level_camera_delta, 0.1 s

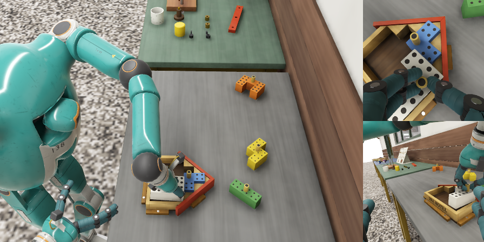R -242 872 578, 51 7 86, 86 6 -51, 126, tips 0 -75 146, 12 74 147, -12 74 147. L -20 939 666, 27 88 40, 65 14 -75, 5, tips 0 12 145, 12 -10 147, -12 -11 146. Base. Camera 1033, 0 71 70, 100 0 0

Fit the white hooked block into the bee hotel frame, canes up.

R500500500 L496503500500500494495t500489495i500509497m500508497 B500500500
